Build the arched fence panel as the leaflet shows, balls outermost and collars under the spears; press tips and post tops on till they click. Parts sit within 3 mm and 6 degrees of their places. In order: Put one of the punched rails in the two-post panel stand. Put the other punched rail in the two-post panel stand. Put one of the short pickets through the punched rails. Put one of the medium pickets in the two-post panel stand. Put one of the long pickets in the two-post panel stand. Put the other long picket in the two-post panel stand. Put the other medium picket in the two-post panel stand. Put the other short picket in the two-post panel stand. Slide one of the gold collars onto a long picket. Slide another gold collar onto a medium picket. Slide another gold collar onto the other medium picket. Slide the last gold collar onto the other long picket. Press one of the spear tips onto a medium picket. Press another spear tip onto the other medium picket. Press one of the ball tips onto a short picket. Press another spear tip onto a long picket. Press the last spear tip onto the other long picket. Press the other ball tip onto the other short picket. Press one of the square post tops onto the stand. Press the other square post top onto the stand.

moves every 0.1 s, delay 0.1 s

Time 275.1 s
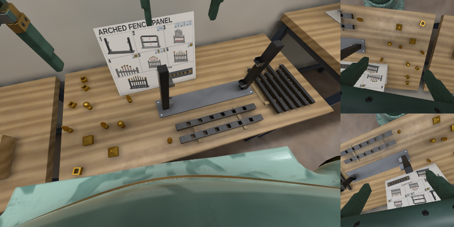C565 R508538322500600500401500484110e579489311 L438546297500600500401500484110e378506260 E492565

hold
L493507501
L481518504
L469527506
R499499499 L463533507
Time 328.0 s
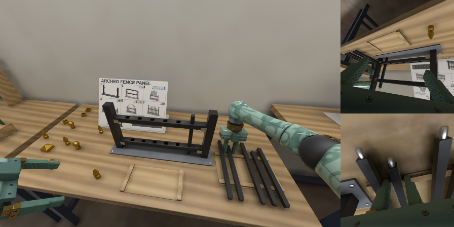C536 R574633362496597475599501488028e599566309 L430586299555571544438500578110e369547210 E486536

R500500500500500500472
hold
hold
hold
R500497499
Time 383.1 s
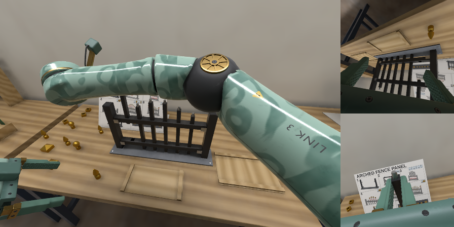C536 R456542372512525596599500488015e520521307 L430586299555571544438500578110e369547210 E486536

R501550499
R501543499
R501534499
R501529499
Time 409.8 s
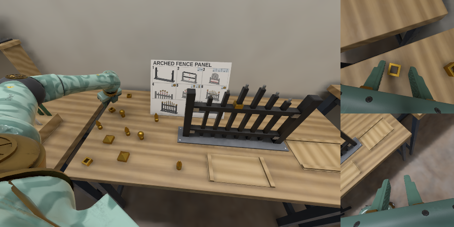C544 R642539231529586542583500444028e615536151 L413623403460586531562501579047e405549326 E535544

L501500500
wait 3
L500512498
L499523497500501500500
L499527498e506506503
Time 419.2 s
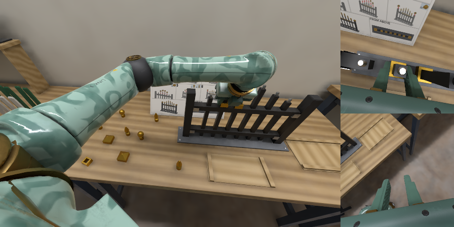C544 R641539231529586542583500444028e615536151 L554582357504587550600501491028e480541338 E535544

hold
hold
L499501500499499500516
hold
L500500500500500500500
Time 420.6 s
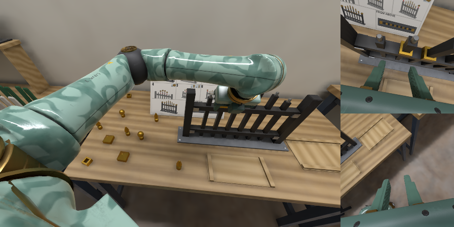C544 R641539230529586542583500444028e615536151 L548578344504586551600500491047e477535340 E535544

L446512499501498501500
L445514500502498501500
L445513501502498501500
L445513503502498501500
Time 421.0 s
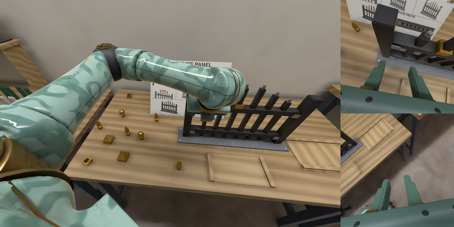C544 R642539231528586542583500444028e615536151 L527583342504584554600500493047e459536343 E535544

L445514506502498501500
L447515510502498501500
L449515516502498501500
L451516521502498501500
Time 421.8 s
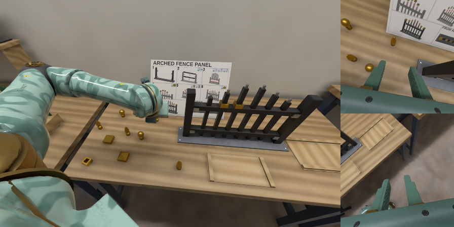C544 R642539231529586542583500444028e615536151 L485595355500581559600501498047e413544333 E535544

L468514542503499500500
L471513545
L473513546502499500500
L474513547503498499500
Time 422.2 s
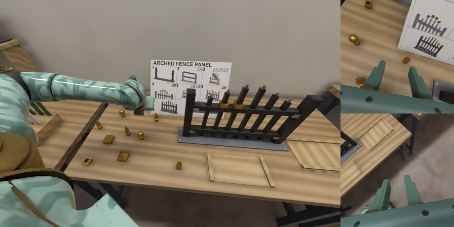C544 R642539231529586542583500444028e615536151 L470602372499579561600502500047e402544325 E535544

L475513547503498499500
L475513547503499499500
L475513547503499500500
L475514546502498500500
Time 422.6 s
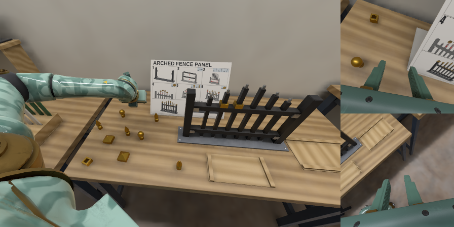C544 R642539231529586542583500444028e615536151 L459608392498577564600502502047e400544323 E535544

L476514546502498499500
L475513546503499499500
L475513546503499499500
L476513547503498499500
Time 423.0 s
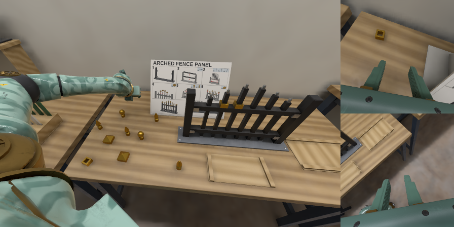C544 R642539231529586542583500444028e615536151 L448614411496575566600502504047e403547326 E535544

L476514547503498500500e526510516
L476514545
L479511542503499499500
L482510535503498499500
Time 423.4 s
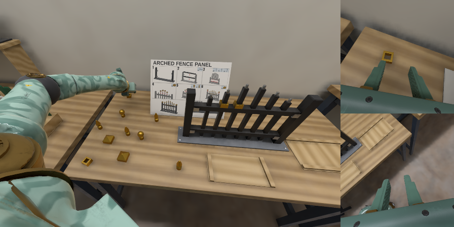C544 R641539230529586542583500444028e615536151 L436620431495573568600502506047e413551332 E535544

L490505521
hold
hold
hold
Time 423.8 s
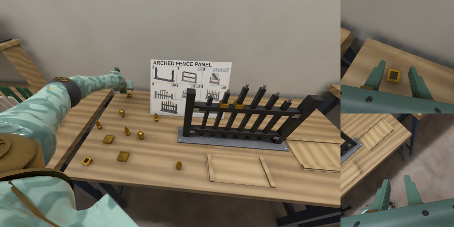C544 R641539230529586542583500444028e615536151 L431623440494571570600501507047e423556336 E535544

hold
hold
hold
L501500500
hold
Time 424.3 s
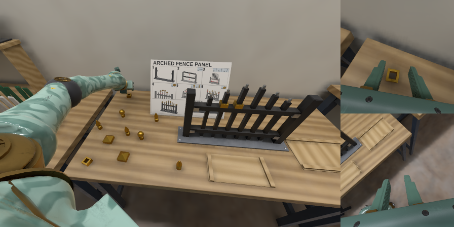C544 R641539230529586542583500444028e615536151 L431622440494571570600501507047e423556336 E535544

hold
hold
L498510498
L497521496
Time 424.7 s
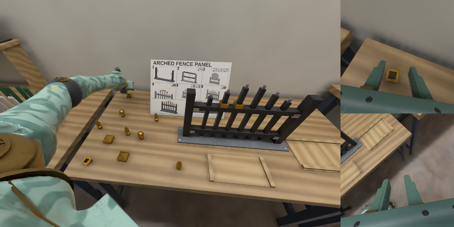C544 R641539230529586542583500444028e615536151 L431623440494571570600501507047e424556336 E535544

L498526497500499500500
L498522498
L499513499
hold
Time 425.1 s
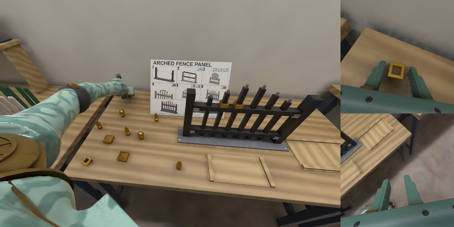C544 R641539230529586542583500444028e615536151 L431633439494571570600501508047e428561336 E535544

L500500500
hold
L500499500500500500460
L500499500500500500460
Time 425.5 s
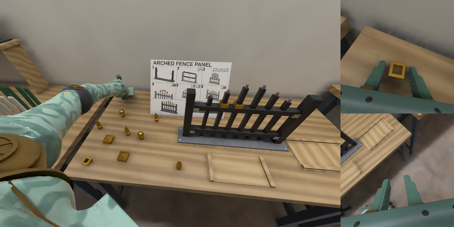C544 R641539230529586542583500444028e615536151 L431633439494571570600501508046e429562336 E535544

L500499500500500500468
hold
L500497499
L500485499
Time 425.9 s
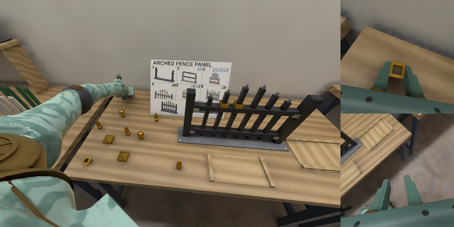C544 R641539230529586542583500444028e615536151 L431633439494571570600501508028e429562336 E535544

L499471500
L499464500
L500466499
L501479499
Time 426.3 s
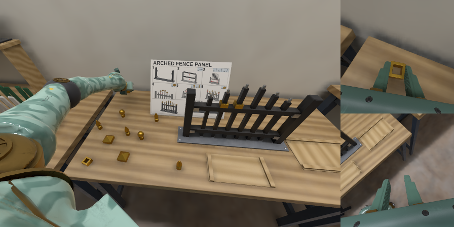C544 R641539231529586542583500444028e615536151 L431622439493571570600501508028e422556335 E535544

hold
L500499500
hold
hold
hold
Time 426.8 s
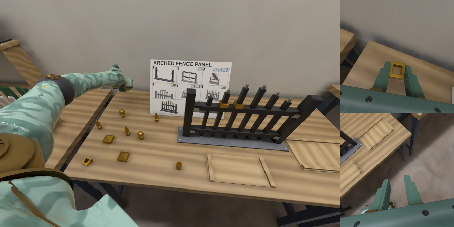C544 R641539230529586542583500444028e615536151 L431618439493571570600501508028e420553335 E535544

L499500500
hold
hold
hold
L507493489500501500500
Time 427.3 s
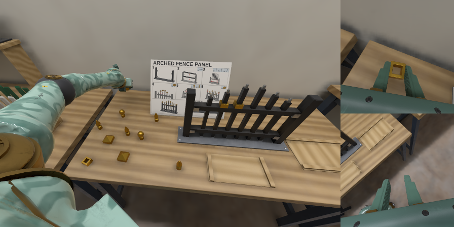C544 R641539230529586542583500444028e615536151 L431618439493571570600501508028e420553335 E535544

L516486479500502500500
L522479470500503500500
L526476467500503500500
L529476466500503500500
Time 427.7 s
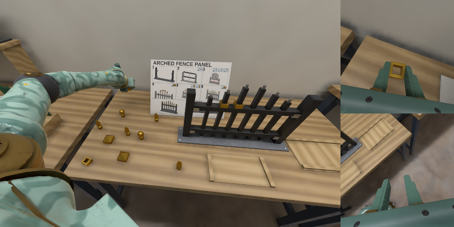C544 R641539231529586542583500444028e615536151 L438612430495571570600501505028e412550331 E535544

L532476467500503500500
L534477468500503500500
L536477471499503500500e497491499
L539478474499504500500
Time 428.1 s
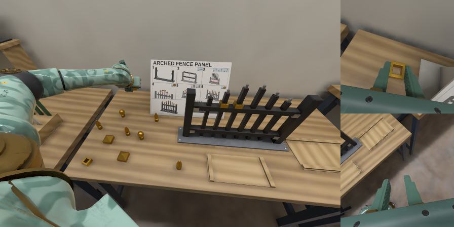C544 R641539230529586542583500444028e615536151 L452603417498570571600501501028e405545327 E535544

L542480477500504500500
L545482481500503500500
L546484486500503500500
L542487492500503500500
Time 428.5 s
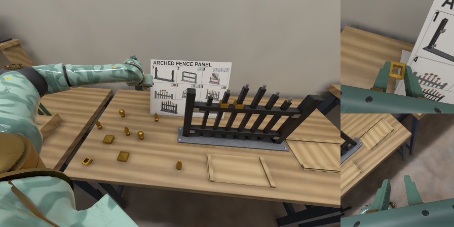C544 R641539230529586542583500444028e616536151 L470594408502571571600501496028e408544330 E535544

L536490495
L521494498500501500500
L507497499
L500499500
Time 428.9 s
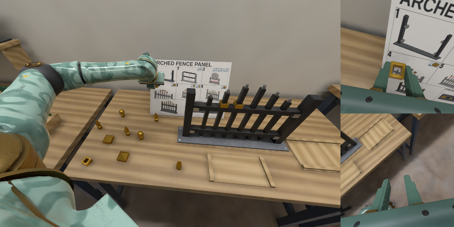C544 R641539230529586542583500444028e615536151 L482591406503571571600502494028e416544334 E535544

hold
hold
B501494503
B502483510
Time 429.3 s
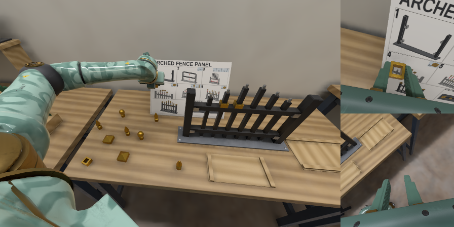C544 R641539230529586542583500444028e615536151 L482591407504571571600502493028e416544335 E535544

B503472518
L502498498500500500500 B505461525
B506452530
B507446534
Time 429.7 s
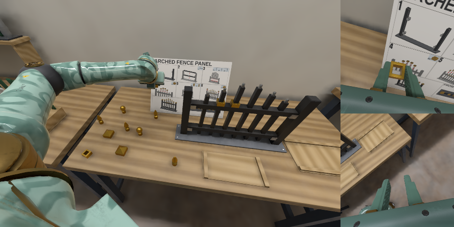C544 R641539230529586542583500444028e613536151 L482591406504571571600501493028e416544337 E535544

B508442537
B508440537
B508441536
B507446534
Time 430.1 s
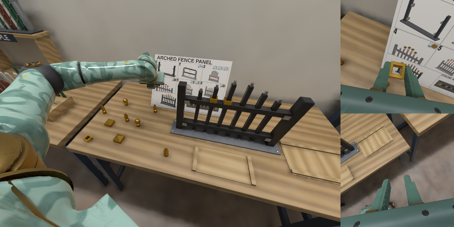C544 R641539230529586542583500444028e612536151 L482591406504571571600501493028e415544337 E535544

B506453530
B504462524
B503473517
B502485509
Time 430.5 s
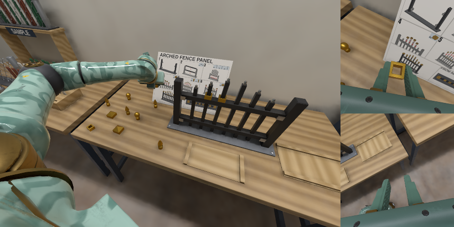C544 R641539230528586542583500444028e613536151 L482591406504571571600501493028e415544336 E535544

hold
hold
hold
hold
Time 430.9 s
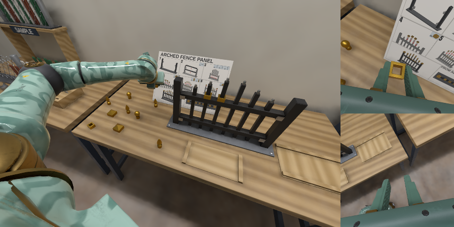C544 R641539230529586542583500444028e616536151 L482591406504571570600501493028e416544334 E535544

hold
hold
hold
L501494484500501500500
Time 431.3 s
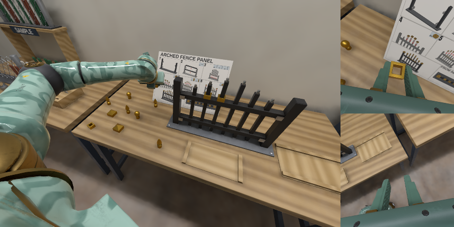C544 R641539230529586542583500444028e615536151 L482591406504571570600501493028e416544334 E535544

L502488467500502500500
L504484455500503500500
L507483451500504500500
L511483450500504500500
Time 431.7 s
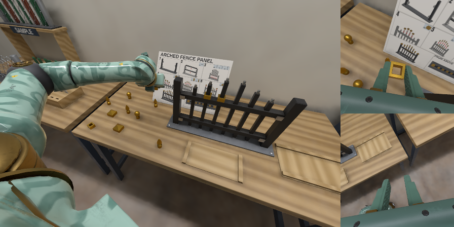C544 R641539230529586542583500444028e615536151 L484586393507570571599501490028e412543332 E535544

L514483450499503501500
L520483451499503501500
L526483454500504500500
L531483457500504500500
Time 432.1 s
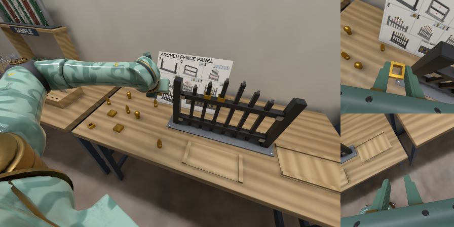C544 R641539230529586542583500444028e615536151 L491579372510570570599501485028e412541332 E535544

L536484461500503500500e541489519
L542485466500503501500
L546485471500504501500
L548486476499504500500
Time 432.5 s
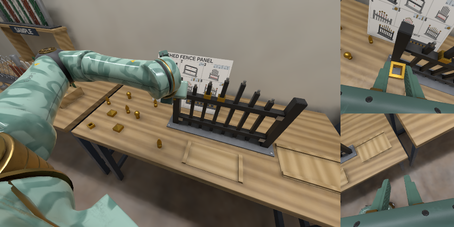C544 R641539230529586542583500444028e615536151 L507572357514570570598501480028e428537340 E535544

L550487480500503499500
L551488484500503500500
L553489487500504500500
L553489490500504499500
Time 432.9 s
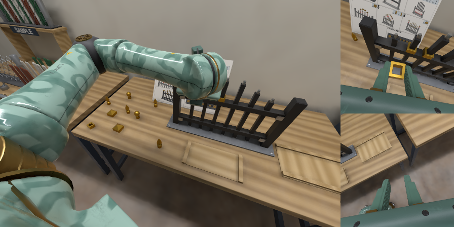C544 R641539230529586542583500444028e615536151 L528567350516570569597502475028e452531343 E535544

L553490492500503499500
L554491494500503499500
L555491495500504499500
L554492496501504499500
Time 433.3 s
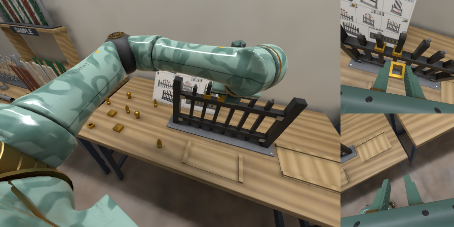C544 R641539230529586542583500444028e615536151 L552563347519571568596502471028e473529340 E535544

L553493497501503499500
L548493499501503499500
L540494499500503499500
L523496500
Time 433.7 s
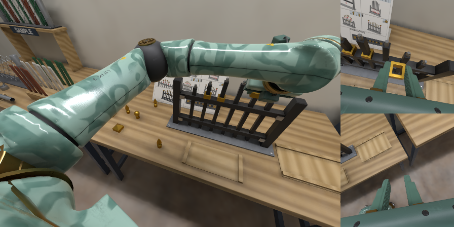C544 R641539230529586542583500444028e615536151 L573561346521570568595502468028e491530333 E535544

hold
hold
hold
L505501515
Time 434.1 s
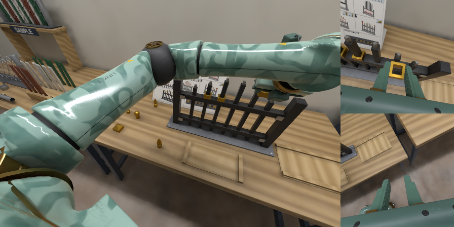C544 R641539230529586542583500444028e615536151 L577560346523570567594501467028e496531330 E535544

L510501529501500500500
L510503528
L506504518
L502508509
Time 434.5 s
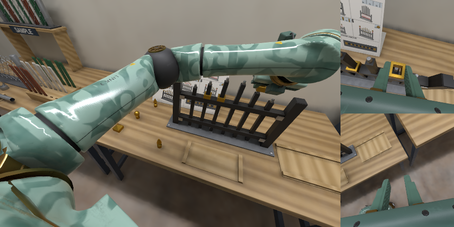C544 R641539230529586542583500444028e615536151 L580561356522570568594502467028e497533329 E535544

L500512503
L500510501
L500503500
hold
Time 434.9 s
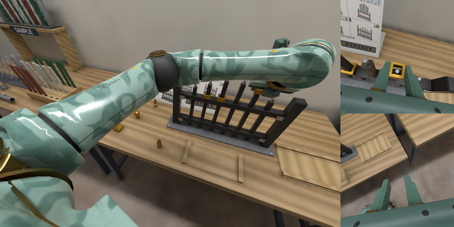C544 R641539230529586542583500444028e615536151 L581565357523570568594502467028e497535329 E535544

hold
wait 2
L500500499
L500502499
L500506499
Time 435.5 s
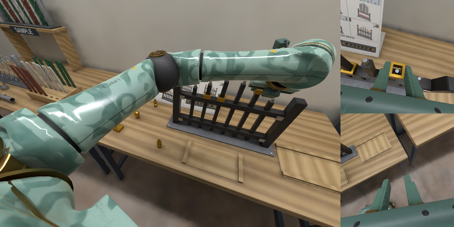C544 R641539230529586542583500444028e615536151 L581565357523570568594501467028e497535329 E535544

L499508500
L499508500
hold
hold
